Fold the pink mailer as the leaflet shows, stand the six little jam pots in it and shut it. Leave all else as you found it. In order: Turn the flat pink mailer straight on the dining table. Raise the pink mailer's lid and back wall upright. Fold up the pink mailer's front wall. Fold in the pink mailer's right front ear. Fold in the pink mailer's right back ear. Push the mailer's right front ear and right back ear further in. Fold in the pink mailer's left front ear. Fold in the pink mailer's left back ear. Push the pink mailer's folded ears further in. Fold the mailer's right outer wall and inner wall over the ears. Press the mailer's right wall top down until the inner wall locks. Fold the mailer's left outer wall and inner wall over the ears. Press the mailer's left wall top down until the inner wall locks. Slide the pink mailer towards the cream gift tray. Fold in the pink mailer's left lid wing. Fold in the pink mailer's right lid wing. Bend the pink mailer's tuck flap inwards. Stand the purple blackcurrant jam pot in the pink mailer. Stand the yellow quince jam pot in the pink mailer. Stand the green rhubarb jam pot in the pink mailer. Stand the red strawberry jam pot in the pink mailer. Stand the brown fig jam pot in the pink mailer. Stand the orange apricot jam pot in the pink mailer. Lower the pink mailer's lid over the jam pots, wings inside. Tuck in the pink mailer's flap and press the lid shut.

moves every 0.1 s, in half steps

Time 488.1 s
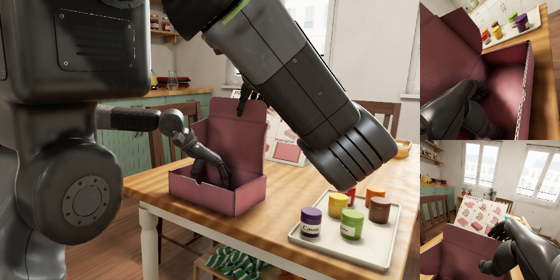C513 R527525463480582554560466573055t515512624i521582625m504582625r488583622l472585609e546525349 L501584460501600501400501491077t515500624i521408625m504408625r487407622l472408607e399527456

R501502502 Ll499503502
Ll500503501
Lt500491501l501504501
Rt500505500i500495500m500495500r500495500l500494500 Ll501497499
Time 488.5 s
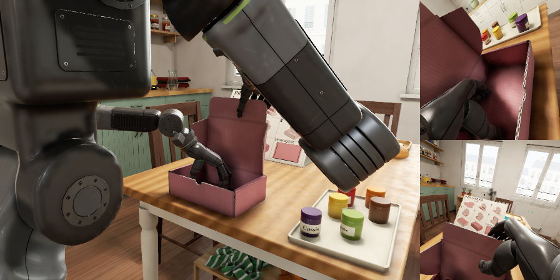C513 R527525463480582554560466573055t515512624i521582625m504582625r488583622l472585609e546524349 L501584460502600501400502491078t515500624i521408625m504408625r487407622l472412609e399527456

Lt500490501l500494498
Ri500495500m500495500r500495500l500494500
Rt500504500i500495500m500495500r500495500l500494500
Rt500504500i500495500m500495500r500494500l500494500 Ll500498499
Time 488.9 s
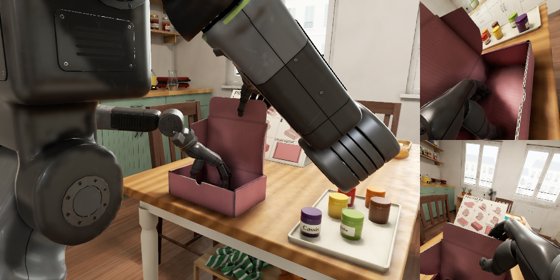C513 R527525463480581554560466573042t515518624i521575625m504575625r488576622l473576609e546524349 L501584460501600501400502491078t515500624i521408625m504408625r487407622l473408608e399527456

Rt500504500i500495500m500495500r500494499l500494500 Lt499489500l500497499
Rt500504500i500495500m500495500r500494499l500494500
Rt500504500i500495500m500495500r500495500l500495500 Ll499497499
Rt500504500i500495500m500495500r500496500l500495500 Lm500504501l499499500
